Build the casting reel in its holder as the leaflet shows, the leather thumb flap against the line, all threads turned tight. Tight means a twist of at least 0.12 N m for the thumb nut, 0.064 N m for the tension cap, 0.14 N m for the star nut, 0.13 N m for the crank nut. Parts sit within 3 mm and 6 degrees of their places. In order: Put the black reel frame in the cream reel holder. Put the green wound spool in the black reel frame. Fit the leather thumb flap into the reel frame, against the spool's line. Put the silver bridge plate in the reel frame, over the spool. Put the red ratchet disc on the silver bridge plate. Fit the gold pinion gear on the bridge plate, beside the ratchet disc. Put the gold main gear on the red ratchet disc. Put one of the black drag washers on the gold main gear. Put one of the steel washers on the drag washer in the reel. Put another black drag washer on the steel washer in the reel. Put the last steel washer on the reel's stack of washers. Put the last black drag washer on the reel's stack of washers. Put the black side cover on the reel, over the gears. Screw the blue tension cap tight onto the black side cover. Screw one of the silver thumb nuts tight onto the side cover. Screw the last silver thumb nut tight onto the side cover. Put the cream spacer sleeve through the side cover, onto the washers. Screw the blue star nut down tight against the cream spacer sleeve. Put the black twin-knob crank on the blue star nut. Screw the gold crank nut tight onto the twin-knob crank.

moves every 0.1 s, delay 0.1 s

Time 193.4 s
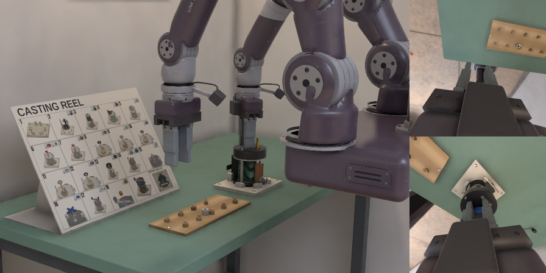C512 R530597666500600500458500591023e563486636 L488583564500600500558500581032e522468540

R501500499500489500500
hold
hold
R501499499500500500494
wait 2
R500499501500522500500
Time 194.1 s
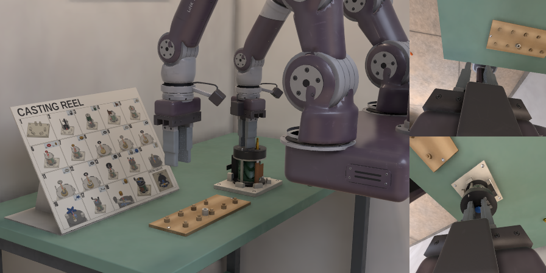C512 R530597666500600500445500583018e563486636 L488583564500600500558500581032e522468540

R499499503500544499500
R500499504500553499500
R500500504500554500500
R501500504501554500500
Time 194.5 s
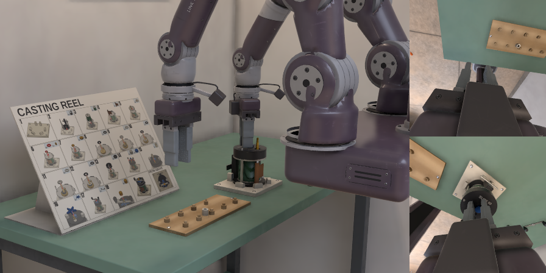C512 R529597667500600500491500600018e563486637 L488583564500600500558500581032e522468540

R503499504501554500500
R504499504500554500504
R504499503500552500500
R503499502500539500500
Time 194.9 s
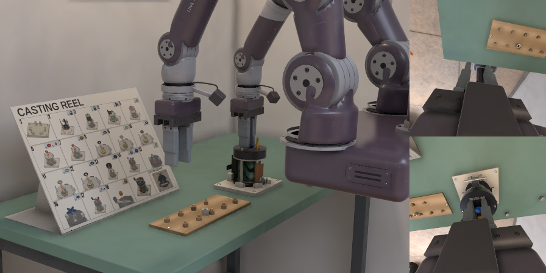C512 R530597669500600500564500577018e563487638 L488583564500600500558500581032e522468540

R502499501500524500500
R501499500500511500500
hold
hold
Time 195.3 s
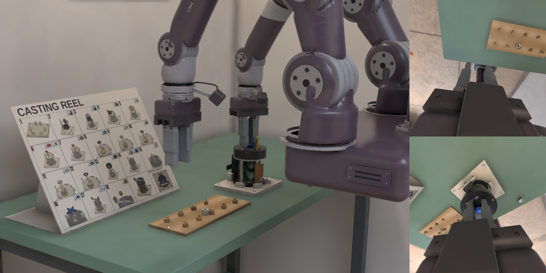C512 R531597670500600500589500546018e564487638 L488583564500600500558500581032e522468540

R501499499500500500510
R501499499500500500507
hold
hold
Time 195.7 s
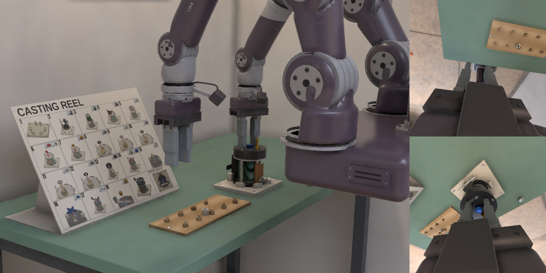C512 R531597670500600500589500546025e564487638 L488583564500600500558500581032e522468540

R500498499
R500492499
R501485500501499500507
R506477503500492500500
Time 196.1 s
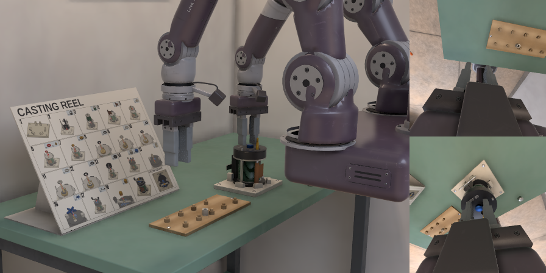C512 R530595670500600500589500546025e564486638 L488583564500600500558500581032e522468540

R512475507500483500500
R526484519500471500500
R540498529500461500500
R548510535500456500500
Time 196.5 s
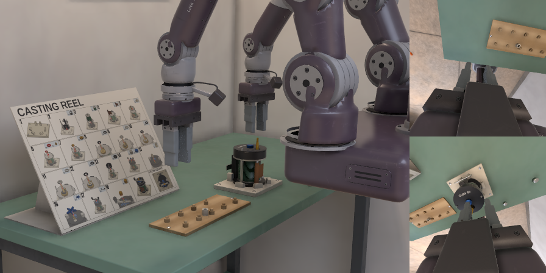C512 R538587675500600500570500571032e569481637 L488583564500600500558500581032e522468540

R550517537500454500500
R550522536500453500500
R548525535501453500500
R546529533501454500500
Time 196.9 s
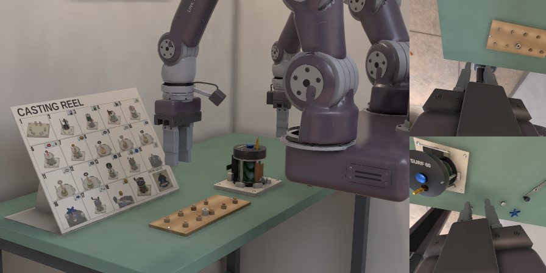C512 R558595691499600499511501599032e579485648 L488583564500600500558500581032e522468540

R543531531501456500500e519525531 Le500501500
R539531528501460500500
R533529523501466500500
R524527517501474500500
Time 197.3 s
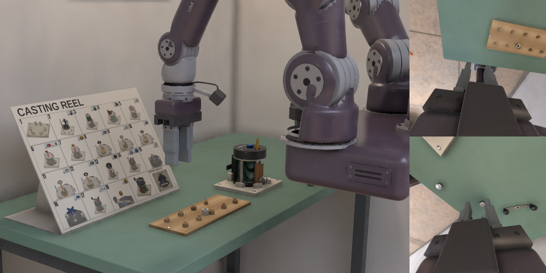C512 R575608703499600499452501588032e587495660 L488583564500600500558500581032e522469540

R516524511502483500500
R508518505502492500500
R503512501
R501506499
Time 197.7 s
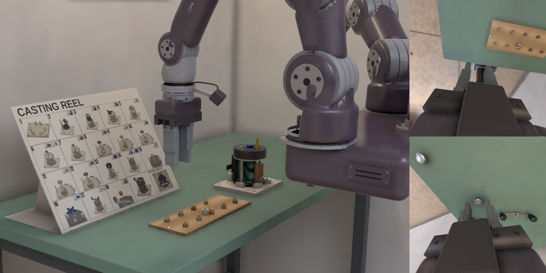C512 R581617707499600500435500576032e591504666 L488583564500600500558500581032e522469540

hold
hold
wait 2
R500499499500499500500
hold
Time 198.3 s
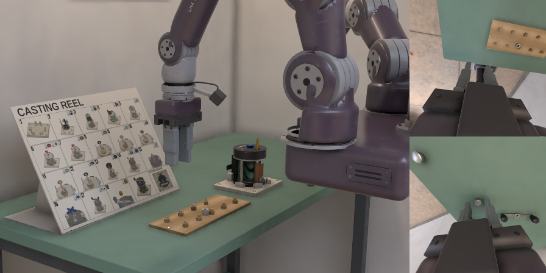C512 R581618707500600500435500576032e591505666 L488583564500600500558500581032e522469540

R499498499
hold
hold
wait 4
R501501498500496500500
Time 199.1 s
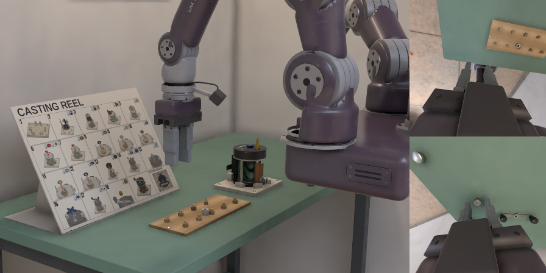C512 R581618708500600500434500575032e591505666 L488583564500600500558500581032e522469540

R502503499500490500500
R502506499500483500500
R502508499500481500500
R502511499500487500500
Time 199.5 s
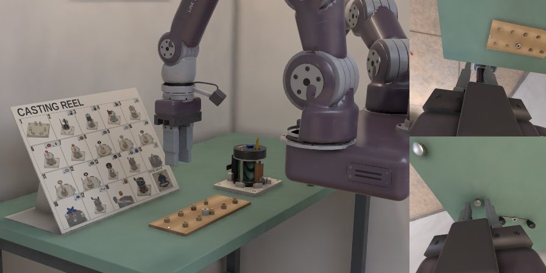C512 R581620708500600500425500566032e591507667 L488583564500600500558500581032e522469540

R502512499
R501510499501499500500
R500506499501500500481
hold
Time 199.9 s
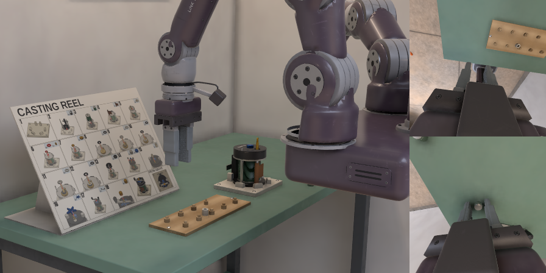C512 R582625708500600500418500557032e591511668 L488583564500600500558500581032e522469540

R500501498500500500500
hold
R500501498500500500494
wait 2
R499495497500498500500
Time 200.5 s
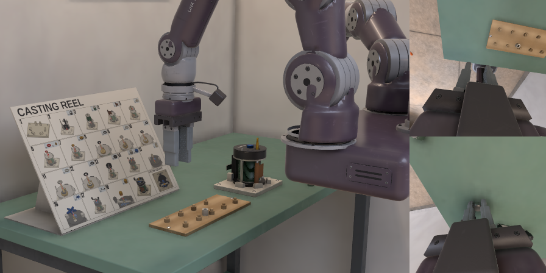C512 R582625708500600500417500557017e591511668 L488583564500600500558500581032e522469540

R497488495500495500500
R489479490500489500500
R479473483500482500500
R468469475500478500500
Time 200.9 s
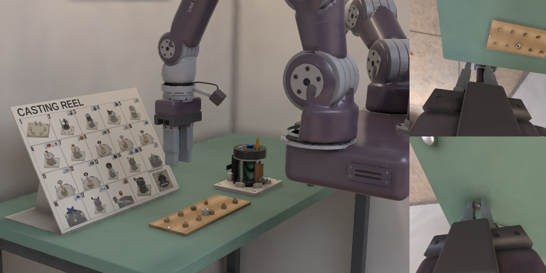C512 R579620705500600501412500547017e590507666 L488583564500600500558500581032e522469540

R461467470499476500500
R458467468499475500500
R458468468499474501500
R457468467499473501500
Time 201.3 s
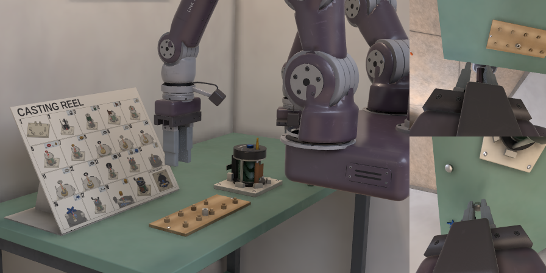C512 R562607693500600501401500513017e581495657 L488583564500600500558500581032e522469540

R458468467499474500500
R461471470499476500500
R466476473499479501500
R471485478499482501500
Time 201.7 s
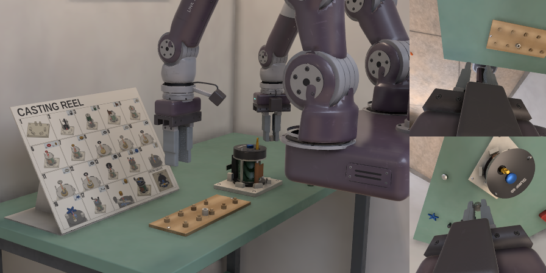C512 R545595681501600501403501477017e573485645 L488583564500600500558500581032e522469540

R479495483499486500500
R488502491500492500500
R495506496
R499505499
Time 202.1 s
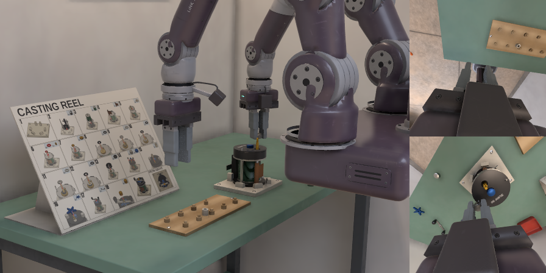C512 R538593675501600500408501462017e568483641 L488583564500600500558500581032e522469540

R501501500500500501500
R501499500
R501499499
hold
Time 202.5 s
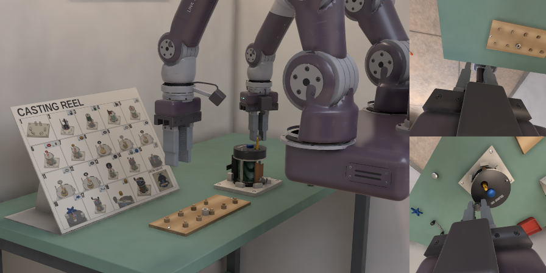C512 R538594675500600500408500461017e568484641 L488583564500600500558500581032e522469540

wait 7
R501502500
R501505501
R501507501
R500506500
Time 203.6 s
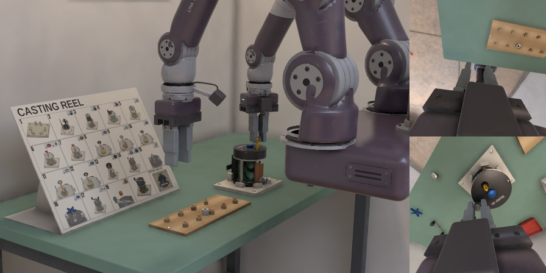C512 R538595676500600500408500461017e568485642 L488583564500600500558500581032e522469540

hold
hold
R501501499500524500500
R501501499500549500500
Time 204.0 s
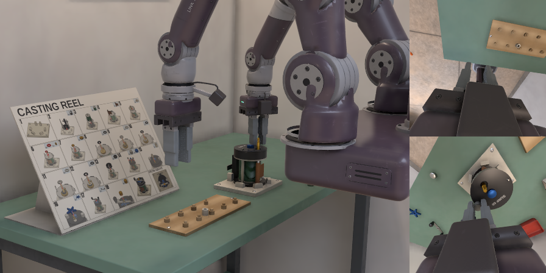C512 R538597676500600500408500461017e567486642 L488583564500600500558500581032e522469540

R501501499500560500500
R501501499500560499500
R501501499500561499500
R501501499500562500500
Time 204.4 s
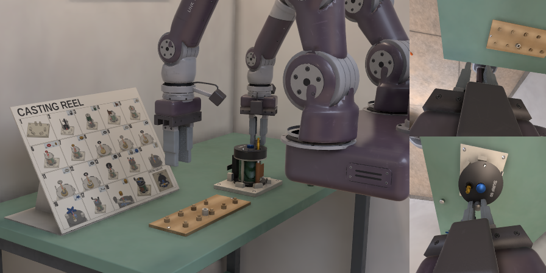C512 R538597676500600500407500536017e567486642 L488583564500600500558500581032e522469540

R501501498500562500500
R501501498500562499500
R500501499500561499500
R500501499500561500500
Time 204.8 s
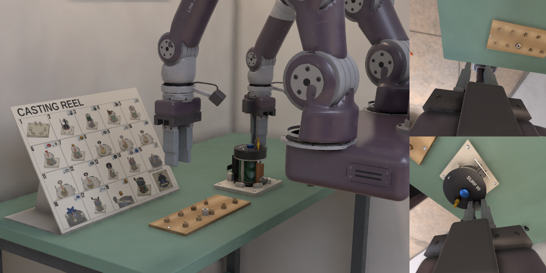C512 R538597676500600500468500595017e567486642 L488583564500600500558500581032e522469540

R500501499500561500500
R501501499500561500500
R501501499500561500500
R500501499500561499500
